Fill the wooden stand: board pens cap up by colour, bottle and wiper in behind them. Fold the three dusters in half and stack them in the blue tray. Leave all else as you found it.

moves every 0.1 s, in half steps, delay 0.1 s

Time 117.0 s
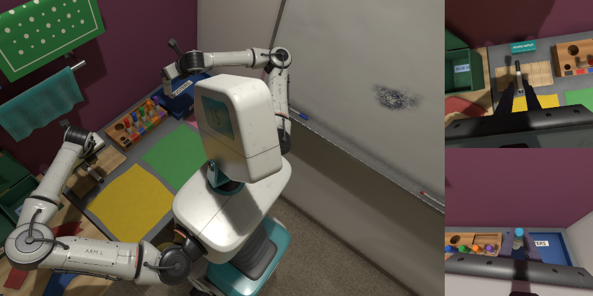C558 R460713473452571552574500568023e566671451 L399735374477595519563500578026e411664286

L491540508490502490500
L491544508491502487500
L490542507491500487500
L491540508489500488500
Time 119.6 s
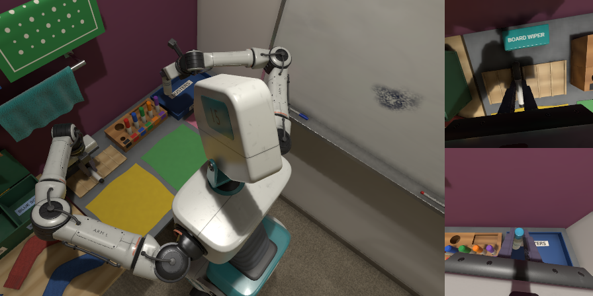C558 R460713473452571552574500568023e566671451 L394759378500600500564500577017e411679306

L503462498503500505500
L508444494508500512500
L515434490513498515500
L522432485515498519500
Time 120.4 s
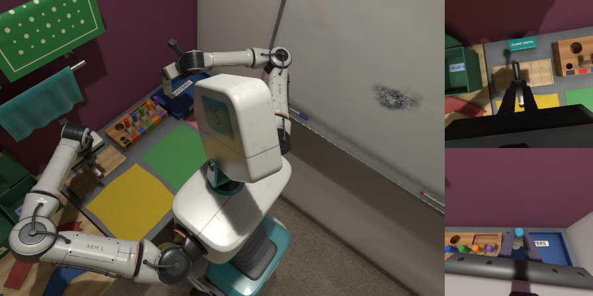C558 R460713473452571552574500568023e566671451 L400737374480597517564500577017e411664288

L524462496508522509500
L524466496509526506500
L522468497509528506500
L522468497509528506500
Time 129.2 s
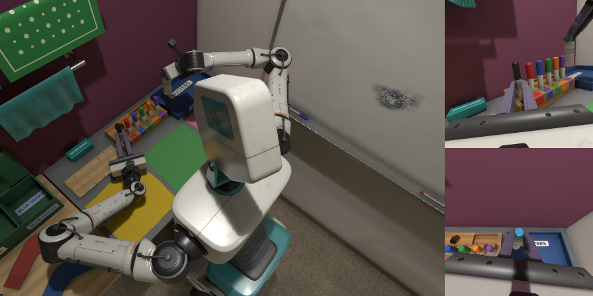C558 R460713473452571552574500568023e566671451 L420741414465500594594500535017e408702297

L500508500
hold
L502502499
hold
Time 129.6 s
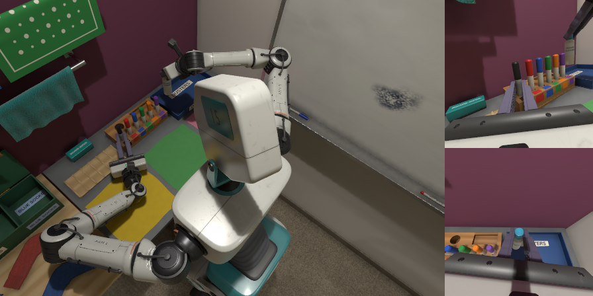C558 R460713473452571552574500568023e566671451 L419742414464500593593500536017e408703297

hold
L500500500501500502510
L500500500501500502509
hold
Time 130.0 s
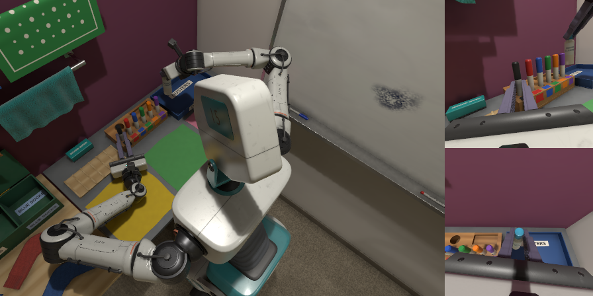C558 R460713473452571552574500568023e566671451 L420742414464500593593500536017e408703297

hold
hold
hold
hold
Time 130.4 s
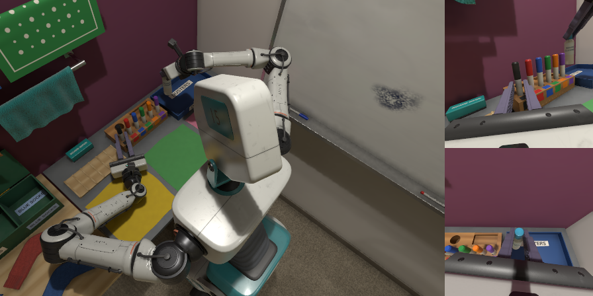C558 R460713473452571552574500568023e566671451 L420743414464500593593501536026e408703297

L504498488
L511496473
L513482465e494484477
L513466465
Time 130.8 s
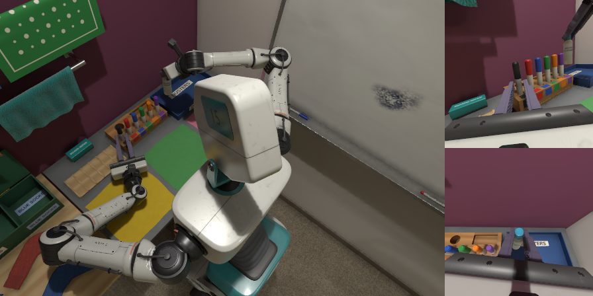C558 R460713473452571552574500568023e566671451 L421742411464500593593501536026e408703295

L509446474
L504434485
L503434493
L502444496
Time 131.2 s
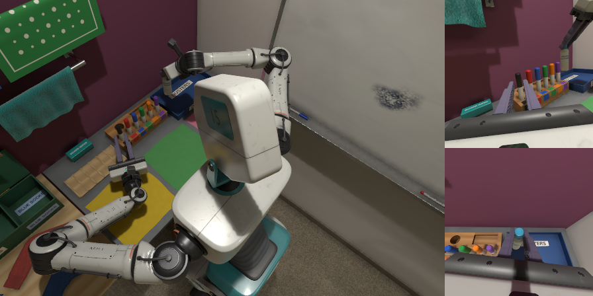C558 R460713473452571552574500568023e566671451 L423731405464500593593501536026e407696289

L501458497e500470490
L501468497e500476493
L499484498e501488497
L500494500
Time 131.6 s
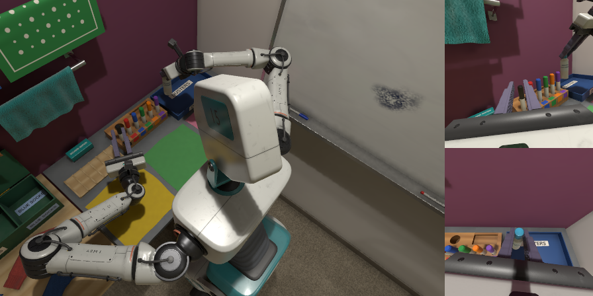C558 R460713473452571552574500568023e566671451 L423721404465500594594501535026e406690286

hold
L500502500
hold
L501498502502500499500
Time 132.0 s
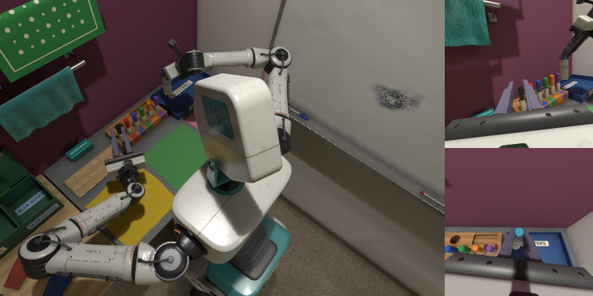C558 R460713473452571552574500568023e566671451 L423721404465500593593501535026e406689286

L508496504502504496500
L518492512504510495500
L527488518504516492500e501492502
L537486523507522488500e502486506
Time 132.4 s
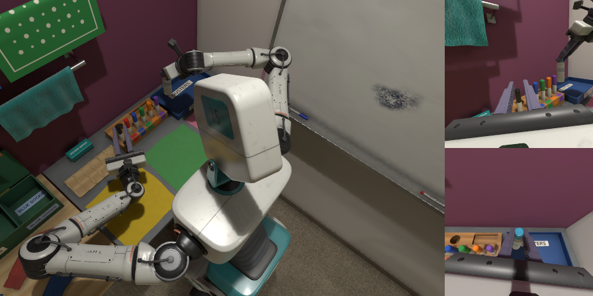C558 R460713473452571552574500568023e566671451 L426719406469498595595497531026e406689286

L548484528505526487500
L556484530504530485500e499492503
L564486527500536483500e501486502
L569492523497540481500e501484502
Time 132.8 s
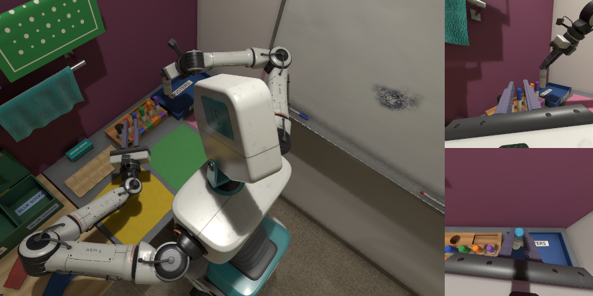C558 R460713473452571552574500568023e566671451 L437716412490497599598485510026e407687287

L570500518490540482500e502486503
L570510511483540482500e502484503
L565522504475538485500e502484503
L557534495468534488500e503484505
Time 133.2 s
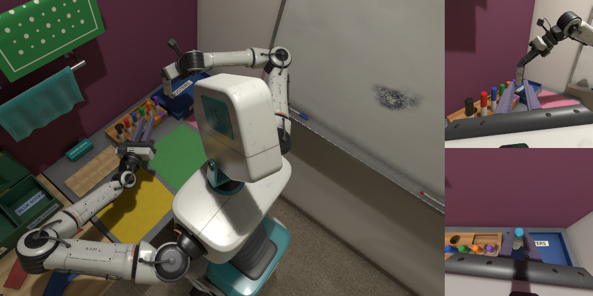C558 R460713473452571552574500568023e566671451 L452717415520506598594471482026e407683288

L543548488461528488500e503482505
L523556480454522493500e504480502
L502566474448514499500
L477570470445502501500e504480507
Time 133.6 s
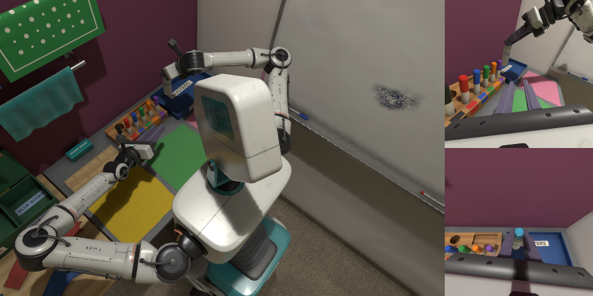C558 R460713473452571552574500568023e566671451 L460728412539533586588458476026e407679289

L456566464445492504500e504476502
L434562460445482511500e505476504
L416554458447472514500e505478504
L402540458452464515500e506478506
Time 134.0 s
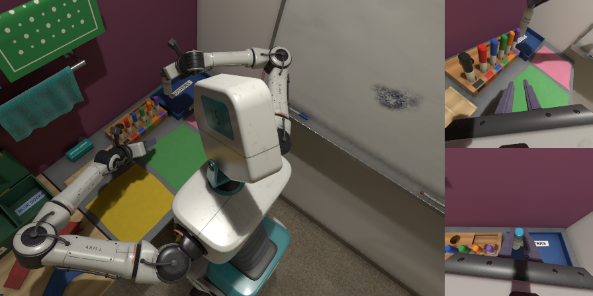C558 R460713473452571552574500568023e566671451 L448742404530567568591458502026e408675289

L393526456458458516500e506478506
L392514455465456519500e506480506
L393502456470454520500e505482504
L399490457475454520500e504484507
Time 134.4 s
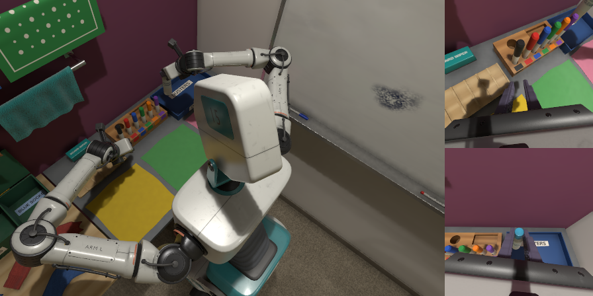C558 R460713473452571552574500568023e566671451 L425747395501587549588476541026e409671290

L410484460482458520500e504486507
L422480463486462519500e504488502
L437480468488468515500e504490507
L452482475493474512500e503492505
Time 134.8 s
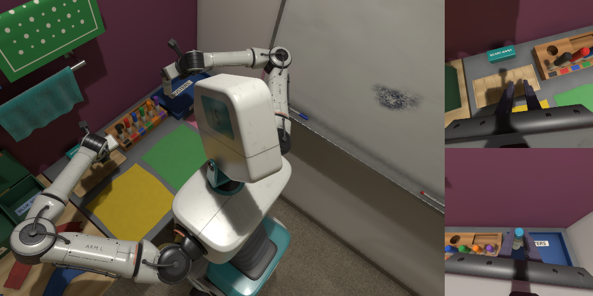C558 R460713473452571552574500568023e566671451 L405743386475591534572494569026e410668290

L466486482497480509500e502494503
L479490487497488507500
L492496496
hold
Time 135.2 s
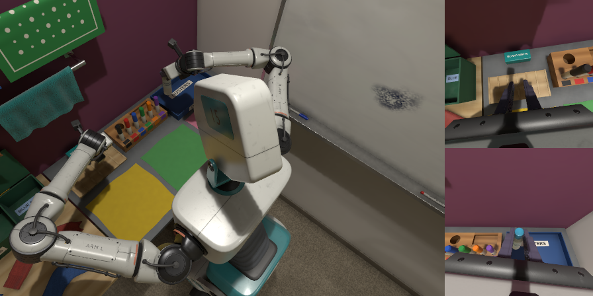C558 R460713473452571552574500568023e566671451 L399741383466590528563500577026e411667291

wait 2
L500500500
hold
R488500496500496500500
R470502491500490500500
R451506485501482502500
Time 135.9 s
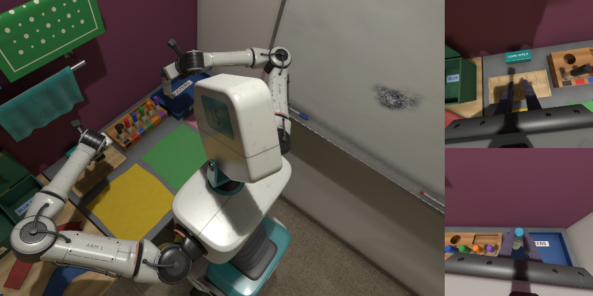C558 R459713473452571551573500569023e566671451 L398741383466590528563500577026e411667291

R438506479501476502500
R434504470503476501500
R437504461501478502500
R442502450501480502500
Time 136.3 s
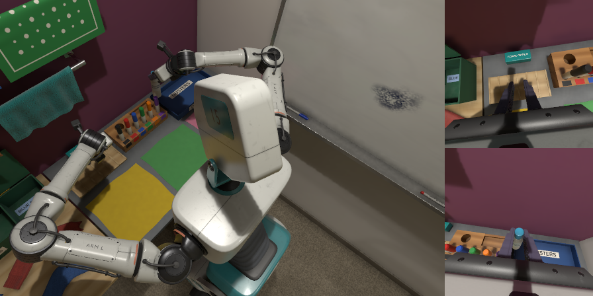C558 R447714468444571543561500579023e558671451 L398741383466590528563500578026e411667291

R447502444500482500500
R450500437500482500500e460486491
R450500437500482500500e459488489
R450498437500482500500
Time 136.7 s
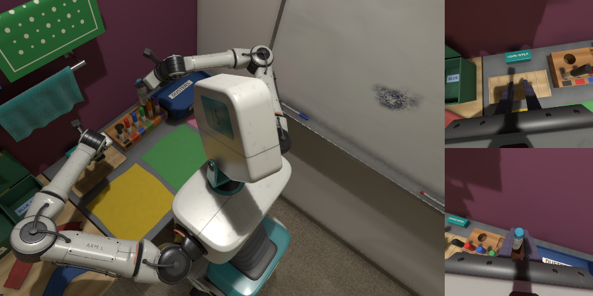C558 R434715456438571535549500587023e549670450 L398741383466590528563500578026e411667291

R450500437500484500500
R450502437501484502500
R452504436499484503500
R456504443498488501500
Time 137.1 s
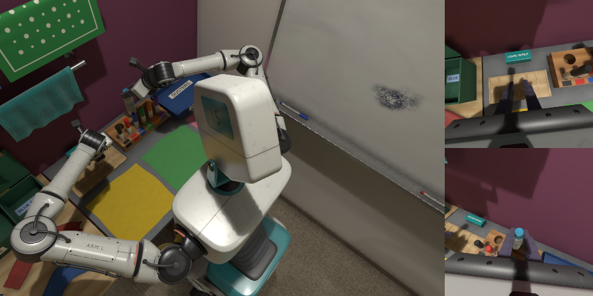C558 R423715442434571527537499593023e539669447 L398741383466590528563500578026e411667291

R464504450500492500500
R471504457500494500500
R478506467
R487510480
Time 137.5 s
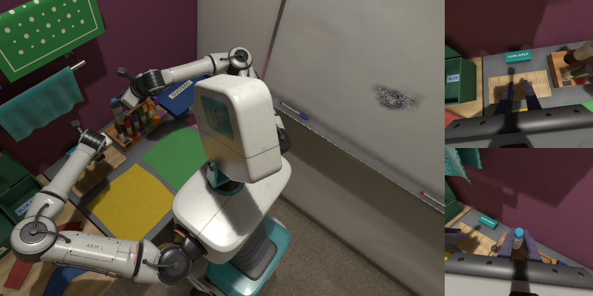C558 R414716430433571522530500595023e530669444 L398741383466590528563500578026e411667291

R494514492
R499510498
R500504500
hold
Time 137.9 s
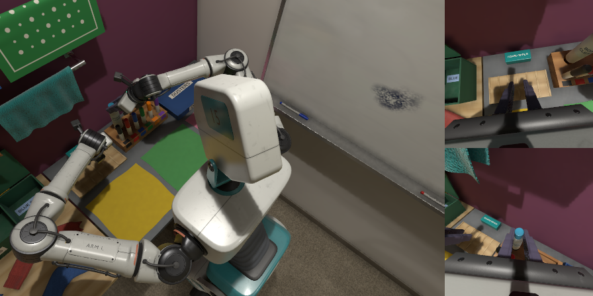C558 R412718428432571521530500595023e527670443 L398741383466590528563500577026e411667291

hold
hold
R501502502500498500500
R501506502
R501510502
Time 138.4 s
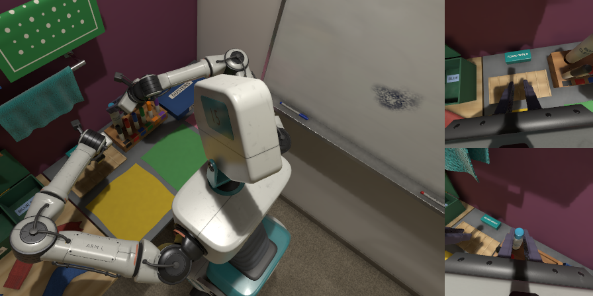C558 R413719428432571521529500596023e527670443 L398741383466590528563500577026e411667291

R500510500
R500510500
R502510499
R502510499
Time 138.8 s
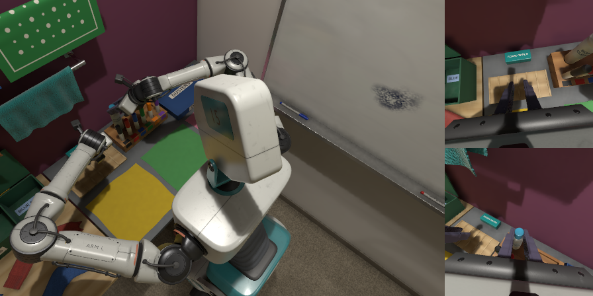C558 R413721428432571521529500596023e527671444 L398741383466590528563500577026e411667291

R500510500
R500510500
R500510500
R500510500
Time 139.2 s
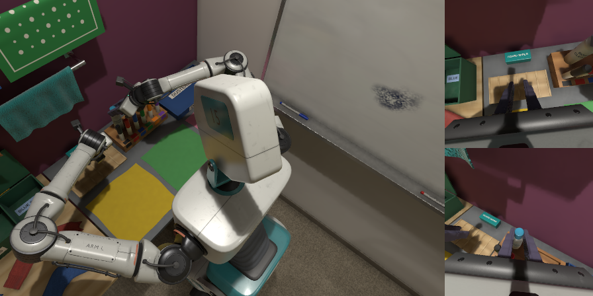C558 R413724428432571521529500596023e527672444 L398741383466590528563500577026e411667291

R500512500e500498500
R500512500
R500510500
R500510500
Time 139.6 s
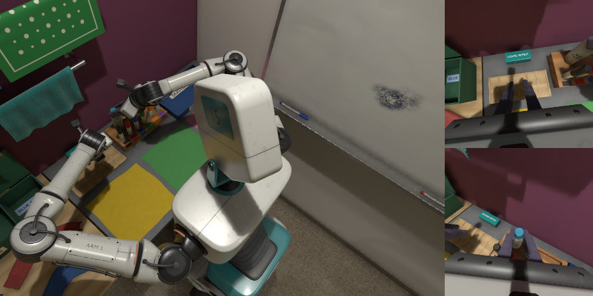C558 R413726428432571521529500596023e527672444 L398741383466590528563500578026e411667291

R500510500
R502510499
R500510500
R500510500
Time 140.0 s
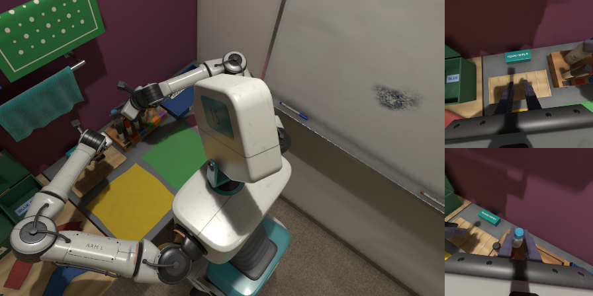C558 R413729428432571521529500596023e527674444 L398741383466590528563500577026e411667291

R500510500
R500508500
R500506500
R500508500
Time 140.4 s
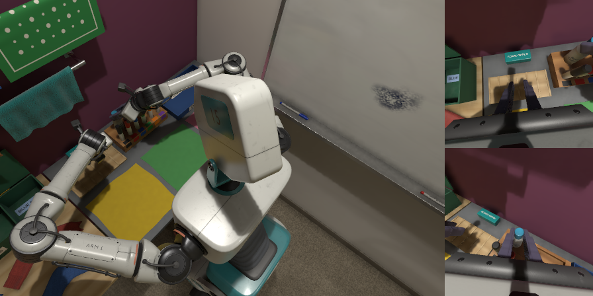C558 R413731428432570521529500596023e527675444 L399741383466590528563500577026e411667291

hold
hold
R500500500
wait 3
R500500500500500500528 L500500500500500500540
L500500500500500500540
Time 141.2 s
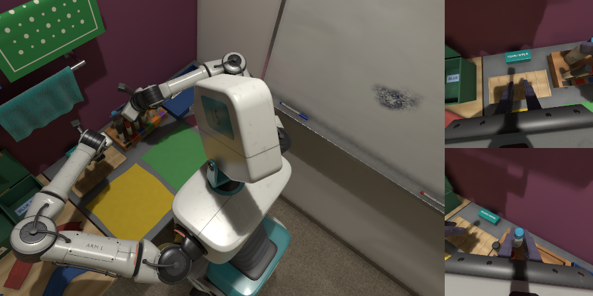C558 R413731428432571521529500596023e527675444 L398741383466590528563500577026e411667291

L500500500500500500540
L500500500500500500540
L500500500500500500540
L500500500500500500540
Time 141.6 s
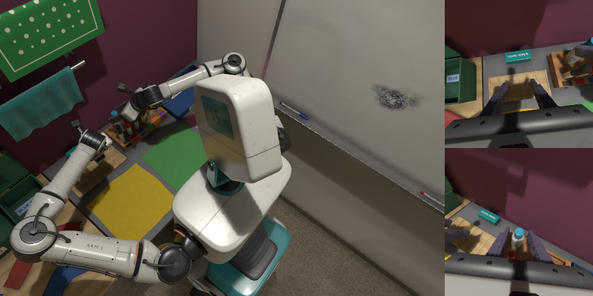C558 R413731428432571521529500596051e527675444 L398741383466590528563500577064e411667291

L500500500500500500540
L500500500500500500540
L500500500500500500540
L500500500500500500528
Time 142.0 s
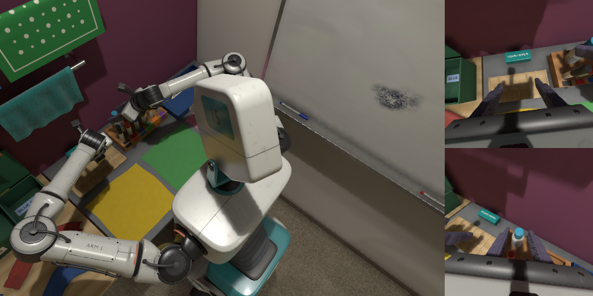C558 R413731428432571521529500596051e527675444 L398741383466590528563500577099e411667291

hold
hold
hold
hold
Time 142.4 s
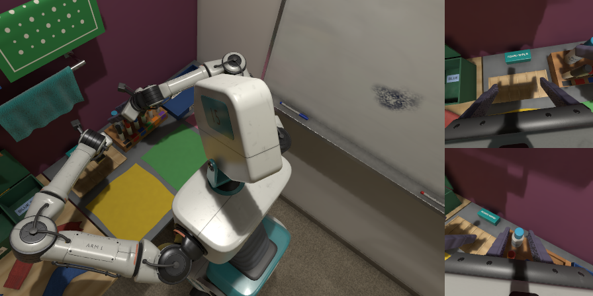C558 R413730428432571521529500596051e527675444 L398741383466590528563500577117e411667291

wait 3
R512492497 L498502501
R529480493 L497506502
R544466490500504500500 L494510506
R553460489499508498500 L492510510
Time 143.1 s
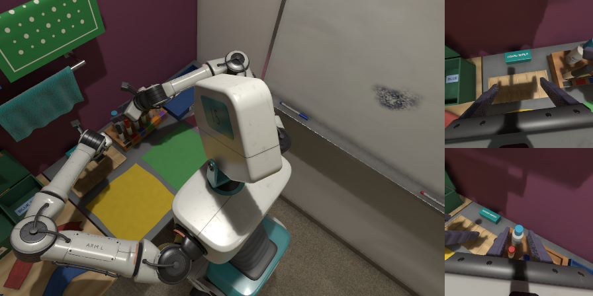C558 R416728427432570521529500596051e529673445 L398741383466590528563500577117e411667291

R556470493497516495500 L492512510
R555482499494524492500 L491514508
R553490503493528490500 L490514510
R553492503493530490500 L491512508
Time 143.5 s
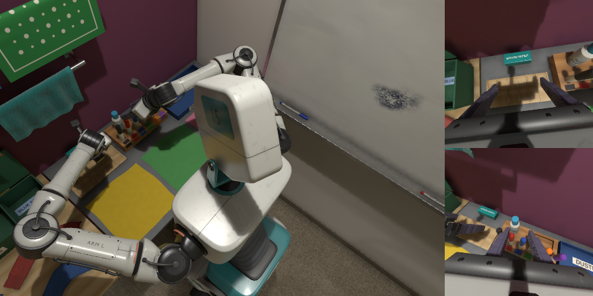C558 R429722426438574528543501590051e535668446 L396744385466590528563500578117e410669293

R554492505493532490500 L491512508
R553492503493530490500 L491512508
R554494502493530490500 L492514510
R554492502495530489500 L491512511
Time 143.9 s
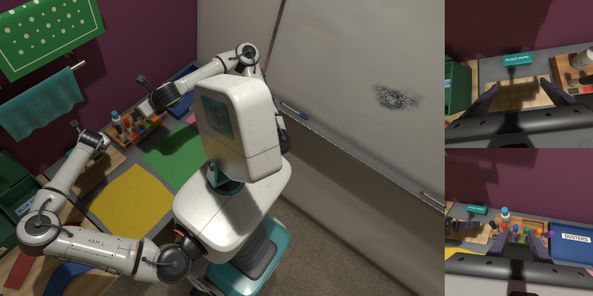C558 R440720427450578536561502580051e536664445 L394747387466590528563500577117e410671295

R554492502495530489500 L490512510
R553494503493530490500 L491512508
R548498504491530494500e509484496 L491510508
R544504504489528498500 L491510511
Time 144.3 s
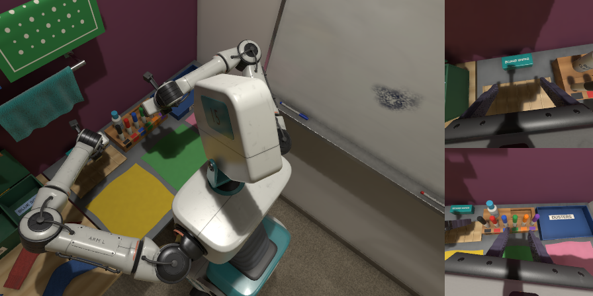C558 R452718427465583542577501563051e536660443 L392750389466590528563500578117e410672297

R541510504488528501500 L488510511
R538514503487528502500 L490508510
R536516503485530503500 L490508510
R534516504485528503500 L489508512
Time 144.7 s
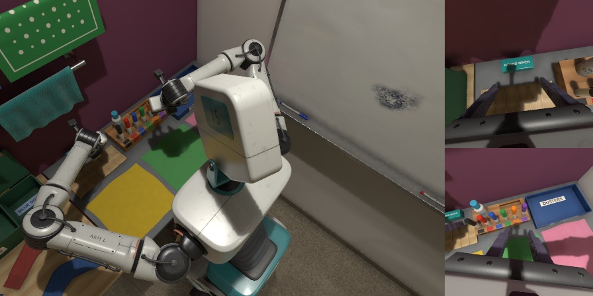C558 R462720428474588541590507542051e540660444 L390752392466590528563500578117e410674299

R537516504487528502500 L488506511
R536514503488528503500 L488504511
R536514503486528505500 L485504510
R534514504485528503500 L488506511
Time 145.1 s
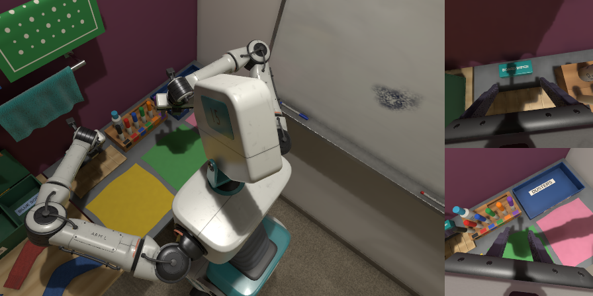C558 R470724428480591536597513520051e544662446 L387753394466590528563500577117e410676302

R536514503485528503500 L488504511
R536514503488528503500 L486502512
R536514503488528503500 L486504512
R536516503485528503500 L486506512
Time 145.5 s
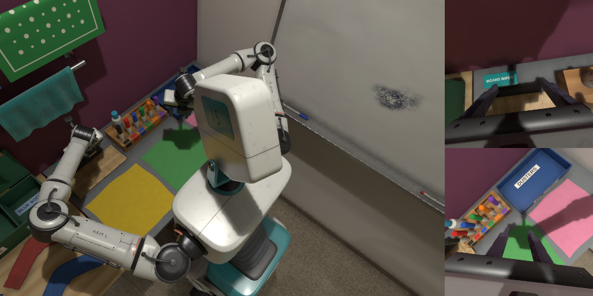C558 R478727429484594530598517497051e551665449 L384754397466590528563500578117e411677304

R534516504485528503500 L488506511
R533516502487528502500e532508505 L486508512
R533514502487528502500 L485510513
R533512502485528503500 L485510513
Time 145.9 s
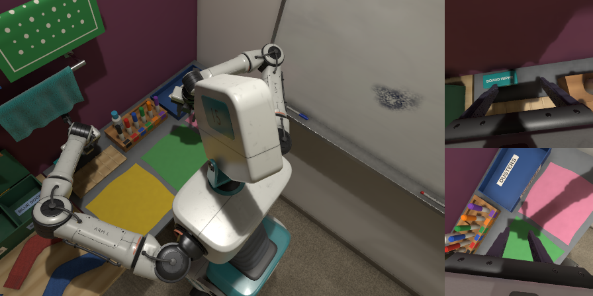C558 R486730429488597523595518474051e558668450 L381754399465590527563501578117e411678307

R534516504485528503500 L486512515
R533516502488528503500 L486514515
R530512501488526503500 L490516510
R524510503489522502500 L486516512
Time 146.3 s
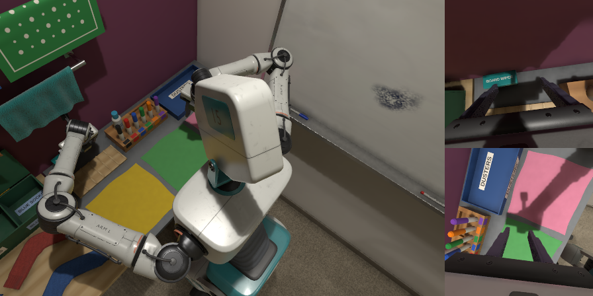C558 R493733430489598515586517452051e567672451 L378754401464590526563502578117e412679310

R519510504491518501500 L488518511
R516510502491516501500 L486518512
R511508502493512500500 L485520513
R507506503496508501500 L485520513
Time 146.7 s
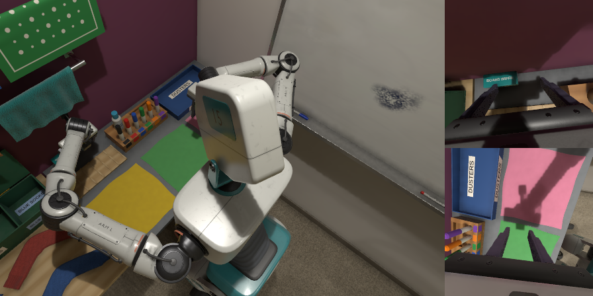C558 R498735430489599510578515440051e574675451 L378754402464590524561503579117e413680313

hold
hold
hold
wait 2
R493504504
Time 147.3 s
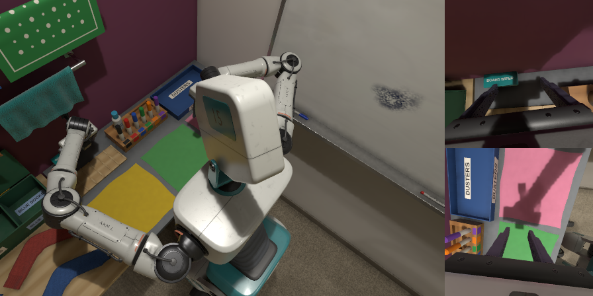C558 R499735430488599509577515438051e576676451 L377754402464590523560503580117e414680314

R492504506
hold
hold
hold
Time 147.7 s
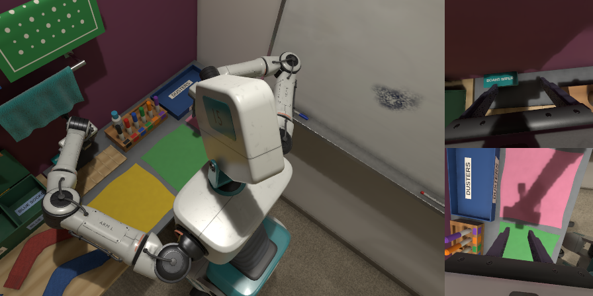C558 R498736430488599509577515438051e576676451 L377754402464590523560503580117e414680314

L496510505
L507504496
L514496485
L519492478e490484463
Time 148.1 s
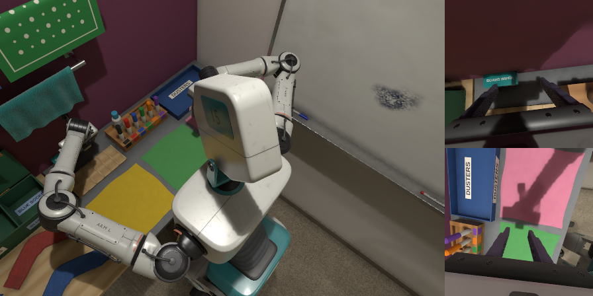C558 R498736431489599509577514438051e576676451 L378754401464590526562502579117e413679311

L509490474
L499494470
L491498465
L491498465
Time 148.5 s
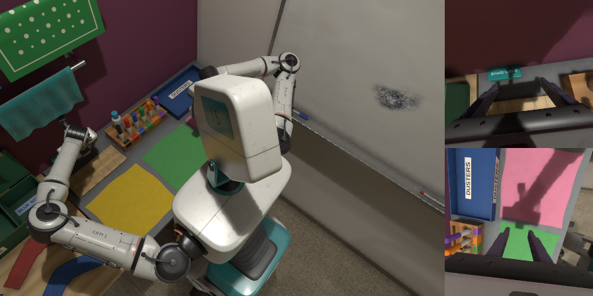C558 R498736431489599509577514438051e576676451 L379752395466590528563500578117e411677304

L491498470
L493500476
L493500483
L497500488
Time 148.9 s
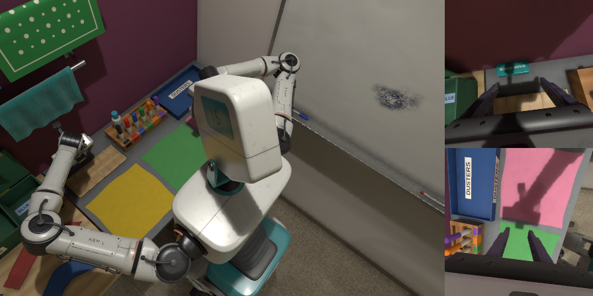C558 R498736431489599509577514438051e576676451 L378752388466590528563500577117e409676297

L497500492
hold
hold
hold
hold
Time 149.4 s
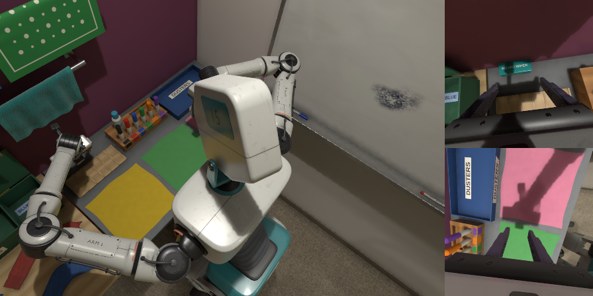C558 R498736431489599509577514438051e576676451 L377752387466590528563500577117e409676295

hold
hold
L501502502
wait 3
L496500501
L492502503
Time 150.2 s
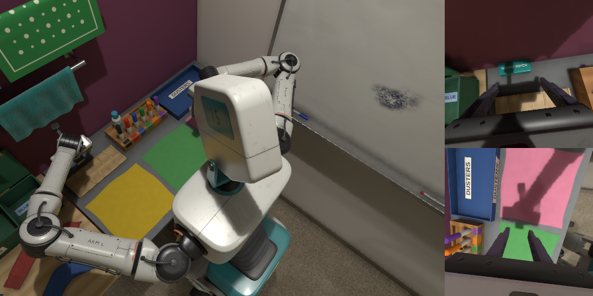C558 R498736431489599509577514438051e576676451 L377752387466590528563500577117e409676295

L491504504501500502500
L491504504
L491504504501500502500
L491504504
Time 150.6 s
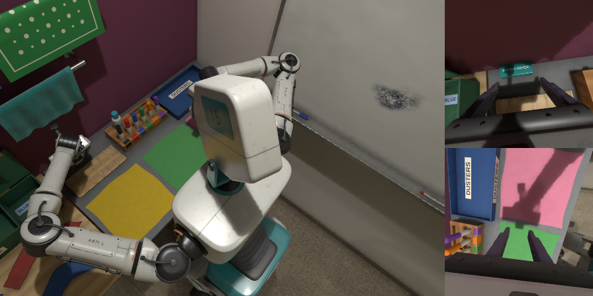C558 R498736431489599509577514438051e576676451 L375753388465590528563500578117e409677296

L489502505501500502500
L489502505
L491504504501500502500
L491504504
